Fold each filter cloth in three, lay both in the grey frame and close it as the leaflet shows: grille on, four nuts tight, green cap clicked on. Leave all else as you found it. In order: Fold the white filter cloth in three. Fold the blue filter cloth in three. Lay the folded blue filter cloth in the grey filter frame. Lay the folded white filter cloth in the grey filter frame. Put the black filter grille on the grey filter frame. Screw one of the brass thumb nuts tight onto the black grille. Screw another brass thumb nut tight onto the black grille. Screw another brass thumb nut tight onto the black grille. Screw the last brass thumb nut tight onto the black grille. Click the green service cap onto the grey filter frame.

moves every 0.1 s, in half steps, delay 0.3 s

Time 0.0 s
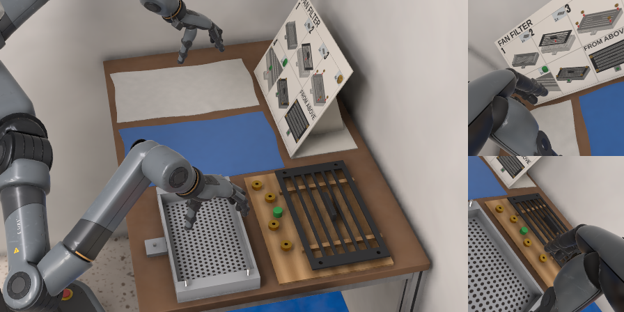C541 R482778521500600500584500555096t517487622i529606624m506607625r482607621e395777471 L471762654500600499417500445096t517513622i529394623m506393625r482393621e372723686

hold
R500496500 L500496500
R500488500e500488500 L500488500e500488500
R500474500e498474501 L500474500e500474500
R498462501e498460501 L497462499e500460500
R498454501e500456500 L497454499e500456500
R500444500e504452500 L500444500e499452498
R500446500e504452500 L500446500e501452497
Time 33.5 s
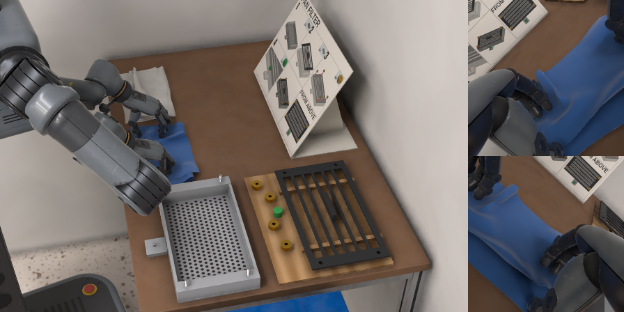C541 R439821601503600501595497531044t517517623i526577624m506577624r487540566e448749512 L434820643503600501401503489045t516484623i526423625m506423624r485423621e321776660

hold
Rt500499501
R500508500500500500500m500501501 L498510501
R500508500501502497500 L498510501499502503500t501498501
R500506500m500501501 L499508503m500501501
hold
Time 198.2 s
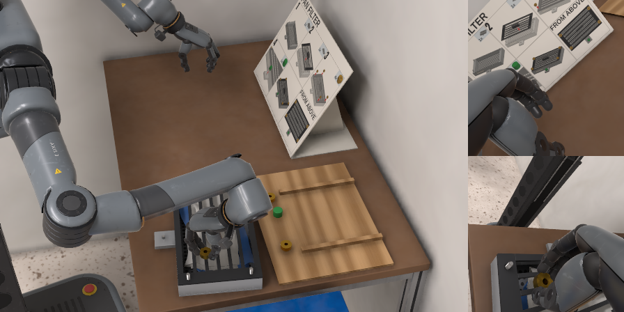C541 R477800513500600501414500550018t517530623i525564624m506565625r486543556e420731476 L468786673499600500401499489046t517484624i526422625m506422625r485422621e367711712

R500500500500500500500
B498500500
R500500500 B490500500
B480500500
R494496499 B478500496
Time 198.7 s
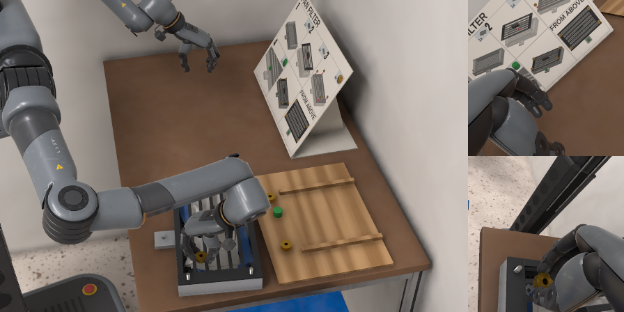C541 R475800512500600500409500542018t517530623i525564624m506565625r486543556e420729476 L468786673499600500401499489046t517484624i526422625m506422625r485422621e367711712

B487500490
hold
hold
hold
hold
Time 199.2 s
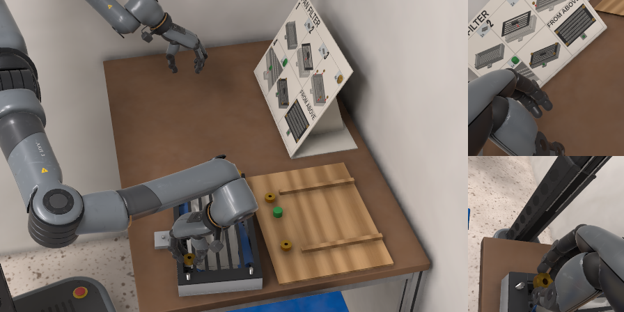C541 R468799509501600500409501542018t517530623i525564624m506565625r486543556e414729473 L459785670500600500401500488046t517484624i526422625m506422625r485422621e360711709

hold
hold
hold
hold
hold
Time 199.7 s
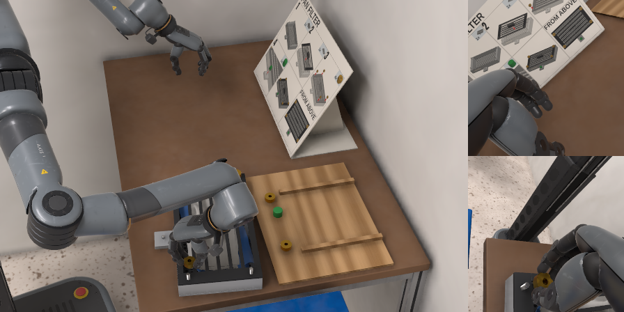C541 R469800508500600500409500542018t517530623i525564624m506565625r486543556e414729472 L462786669499600500401499489046t517484624i526422625m506422625r485422621e361711709

R497512492
R495522484
R496518486
hold
hold
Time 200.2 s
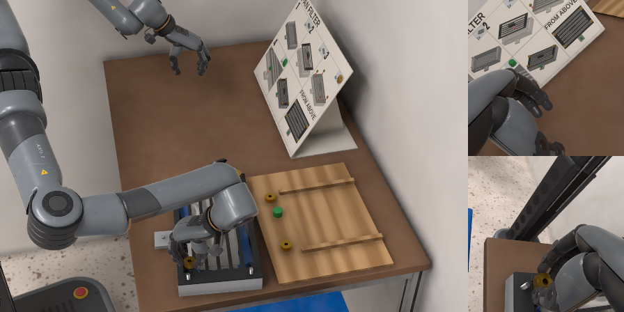C541 R469801508500600500409500542018t517530623i525564624m506565625r486543556e414729473 L462786669499600500401499489046t517484624i526422625m506422625r485422621e361711709

hold
R498500501
R498504501
R500510500
R500512500
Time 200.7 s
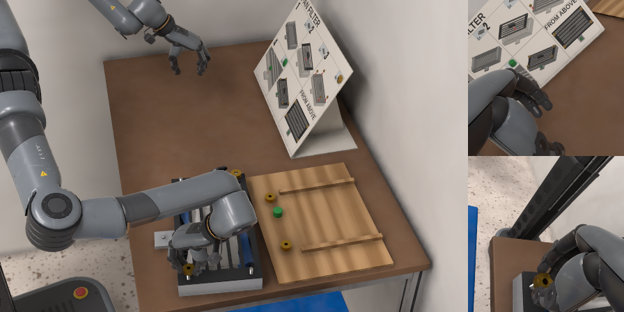C541 R469804506500600500409500542018t517530623i525564624m506565625r486543556e413730473 L462786669499600500401499489046t517484624i526422625m506422625r485422621e361711709

R500510500
R498514501
R500500500
hold
hold
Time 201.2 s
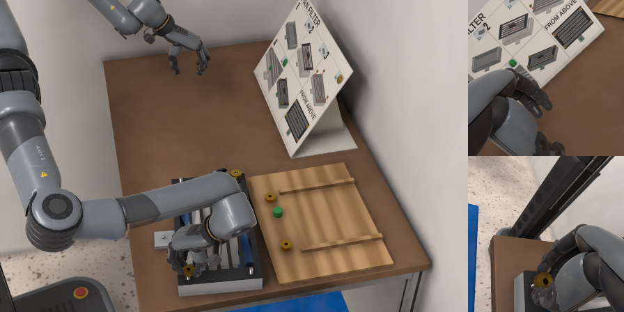C541 R468805506500600500409500542018t517530623i525564624m506564624r486543556e413731473 L461786669499600500401499489046t517484624i526422625m506422625r485422621e361711709

R500498500
hold
hold
R500500500
R500502500
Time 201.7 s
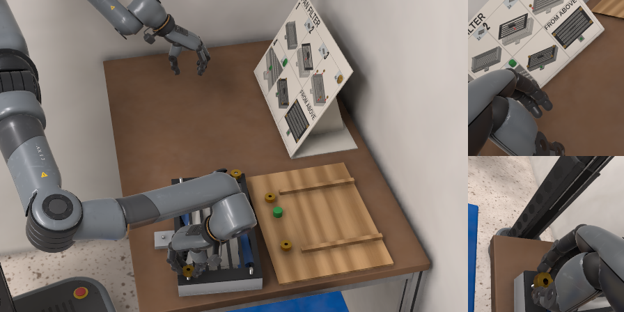C541 R468805506500600500409500542018t517531623i525564624m506565625r486543556e413731473 L462786669499600500401499489046t517484624i526422625m506422625r485422621e361711709

R500506500
R500508500
hold
R500502500
R500504500
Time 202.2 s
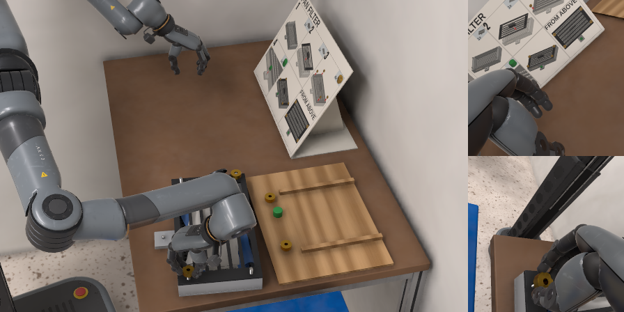C541 R468806506500600500409500542018t517531623i525564624m506565625r486543556e413731473 L462786669499600500401499489046t517484624i526422625m506422625r485422621e361711709

R500506500
R500504500
R500502500
hold
hold
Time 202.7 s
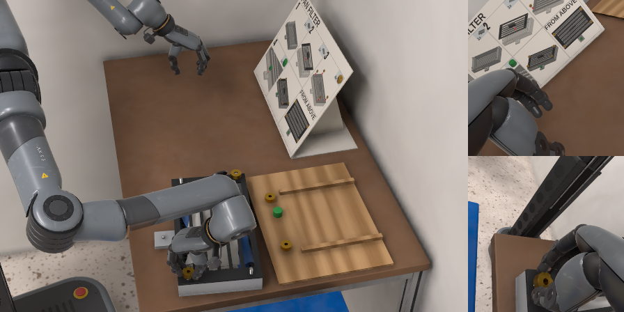C541 R468807506500600500409500542018t517531623i525565624m506565625r486543556e413732473 L462786669499600500401499489046t517484624i526422625m506422625r485422621e361711709

R500500500500522500500
R500500500500548500500t503525490i499488496m500485494
R498500501500574500500t504531487i499484495m500482493
R499498503500596500500t504532486m500482492
R500498504500604500500
R500498504502606499500
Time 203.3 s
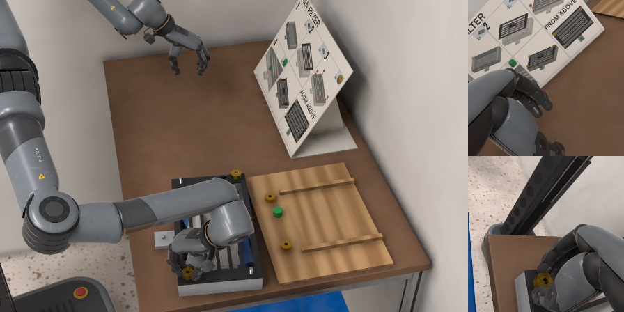C541 R468807506500600500418500557017t517531623i525565624m506565625r486543556e411732472 L462786669499600500401499489046t517484624i526422625m506422625r485422621e361711709

R500498504501604497500e405492484
R500498504500604500500
R501498506500606500500
R501498506500602500500
R501498506501582497500
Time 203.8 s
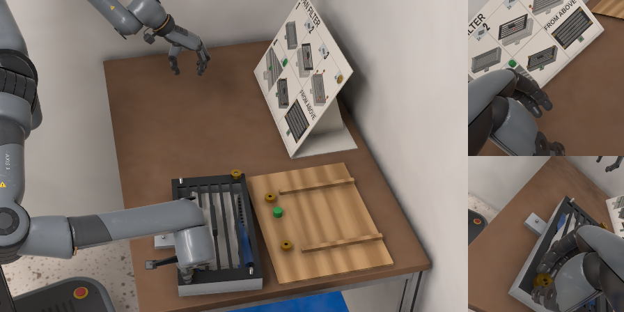C541 R467807506500600500499500600017t517531623i525564624m506564625r486543556e389731467 L462786669499600500401499489046t517484624i526422625m506422625r485422621e361711709

R501498506501562497500
R503496505502554499500
R503496505500556500500
R504496507499568498500
R504494507499584498500
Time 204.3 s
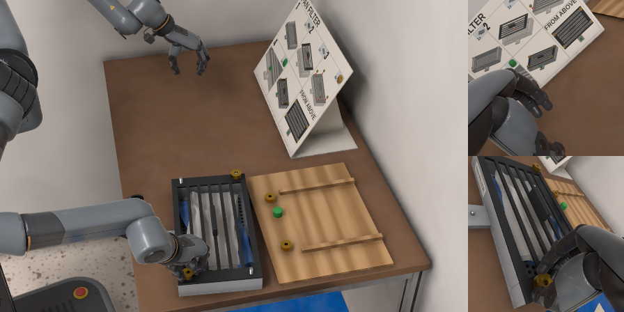C541 R467808506500600500573500569017t517531623i525563624m506564625r486543556e371729466 L461786669499600500401499489046t517484624i526422625m506422625r485422621e361711709

R505494504499596498500
R505494504499602498500
R505494504499604498500
R502494503497606499500
R502494503498606501500e554578598
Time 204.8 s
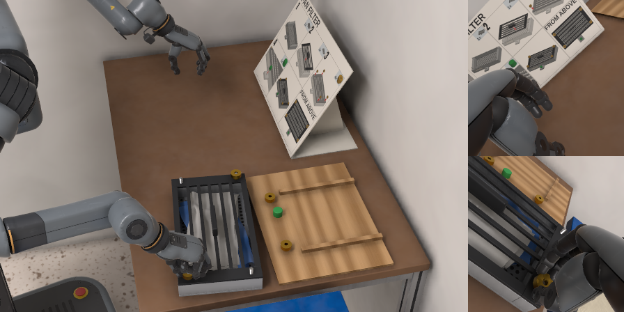C541 R467808506500600501600500505017t517531623i525563624m506564625r486543556e356751483 L462786669499600500401499489046t517484624i526422625m506422625r485422621e361711709

R502494503499608503500e575558569
R499494503499608503500e590542543
R499494503498606501500e595538551
R498492501498600501500
R500490500500594500500e587530611
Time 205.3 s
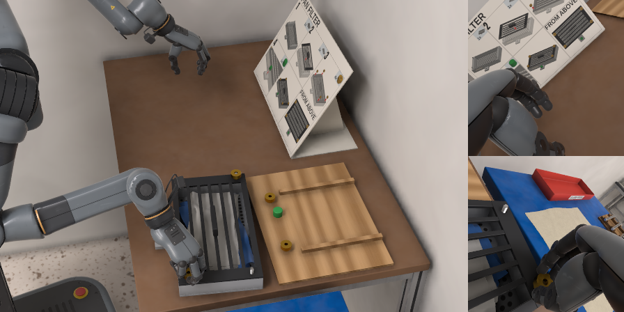C541 R467808507500600501559501419017t517531623i525563624m506564625r486543556e364775510 L462786669499600500401499489046t517484624i526422625m506422625r485422621e361711709

R498492501498576501500e573518633
R497492502499538503500e542504587
R495492503499510503500
hold
hold
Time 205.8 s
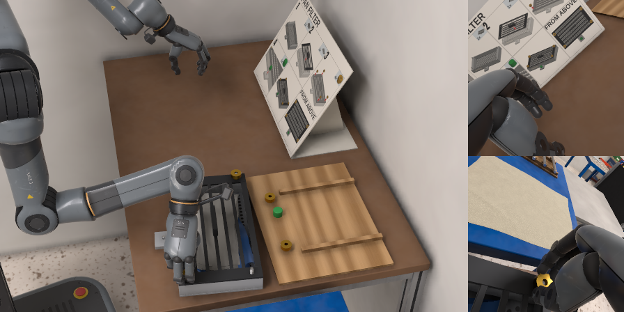C541 R468808507501600500475501403017t517531623i525563624m506564625r486543556e386783534 L462786669499600500401499489046t517484624i526422625m506422625r485422621e361711709

hold
R500492500499494498500t502520493i499491497m500489496
R498488501499482498500t500503499i500498499m500498499
R498484501500462500500t500499500i500501500m500501500
R500482500500440500500t500499500i500501500m500501500
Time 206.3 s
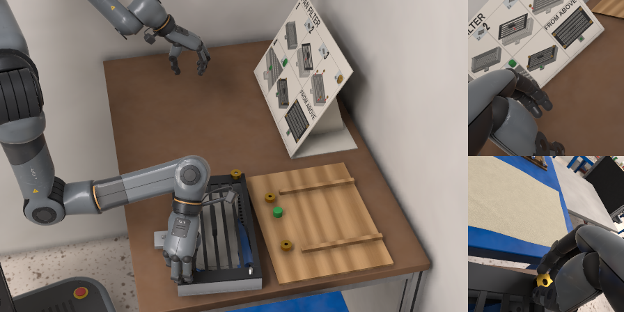C541 R467808507500600500471500404017t517531623i525563624m506564625r486543556e388782538 L462786669499600500401499489046t517484624i526422625m506422625r485422621e361711709

R500486500500416500500t500498500i500503500m500502500e425490429
R500490500500396500500t500493500i501507500m500506500r500499503e408476402
R500496500500386500500t500492500i501507500r500498506e404462395
R498500501500384500500i500504500r500498508
R498502501503386501500r500499506
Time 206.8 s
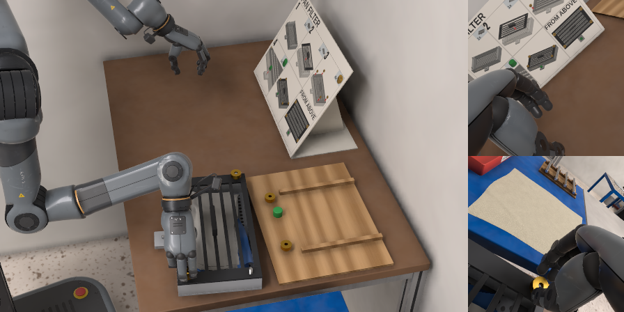C541 R467805507500600500514500401020t517529623i525565624m506566625r486543556e377782528 L462786669499600500401499489046t517484624i526422625m506422625r485422621e361711709

R499502503503386501500r500500504e444420387
R499502503502386499500
R498502501502388499500
R499500498502394499500r500500501
R501502497503400501500
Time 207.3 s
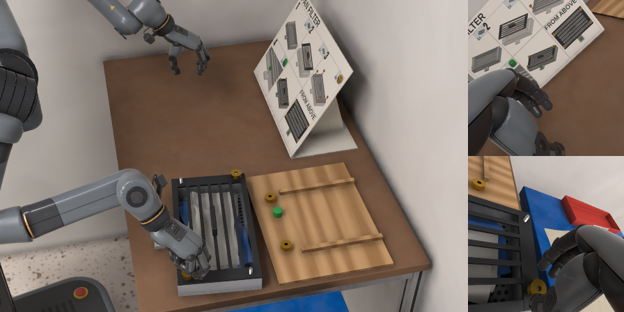C541 R468804507499600499594500465033t517522623i526571624m506571625r487540565e357767499 L461786669499600500401499489046t517484624i526422625m506422625r485422621e361711709

R500502496503406501500e564392418
R501502497503406501500e572424446
R501500497503404501500
R503498498503396501500
R503498498503388501500
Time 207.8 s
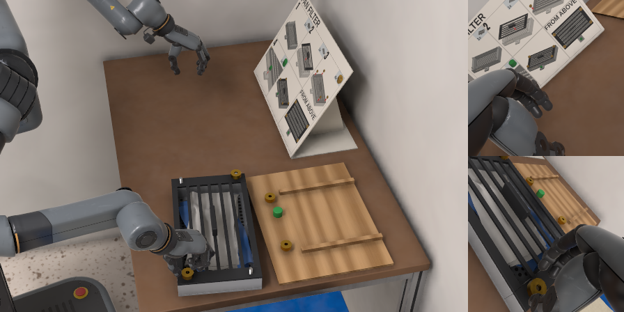C541 R468805507500600499582501558033t517522623i526571624m506571625r487541566e365737471 L462786669499600500401499489046t517484624i526422625m506422625r485422621e361711709

R505496497501386502500
R504498495501386502500
R502498496501386502500
R501498497501386502500e600488520
R502502496499386503500
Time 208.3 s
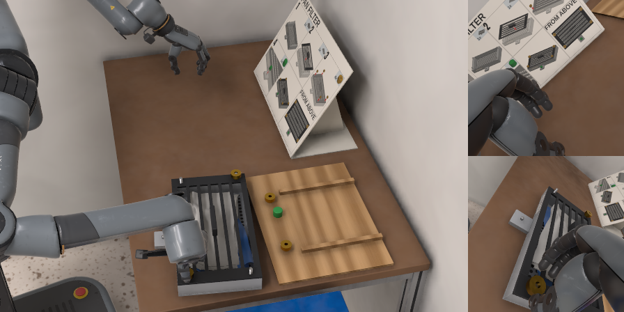C541 R468805507501600499497501600033t517522623i526571624m506571625r487541567e389732467 L462786669499600500401499489046t517484624i526422625m506422625r485422621e361711709

R502506496498402501500
R503504498498444501500
hold
R499498498500498500500
hold
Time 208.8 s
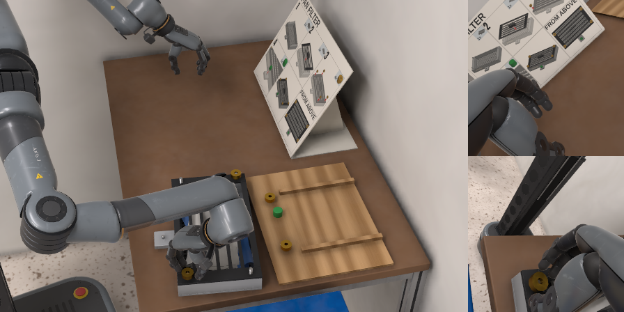C541 R469805506501600500413500549033t517522623i526571624m506571625r487541567e412731473 L462786669499600500401499489046t517484624i526422625m506422625r485422621e361711709

hold
R498506501t500504500i500498500m500495499
R497512502t500505500i500497500m500494499
R497512502i500497500
R497506499t500504500i500497500m500501500
